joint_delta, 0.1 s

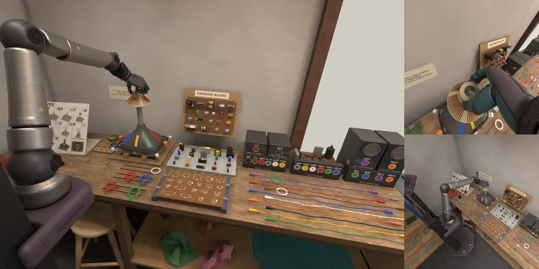R joints -23 26 -27 85 -11 31 74, 689 -5 372, 38 27 -88, 58 -82 0, 44, tips 16 17 124, 24 76 125, 6 76 125, -10 43 56, -22 41 51. Torso joints 683. Base. Camera -330 -552 708, 87 16 -46, 20 -98 3

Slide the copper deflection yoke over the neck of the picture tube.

R503515503473501538494485t502524495i499488498m500489497r500499500l500500500 B500500500
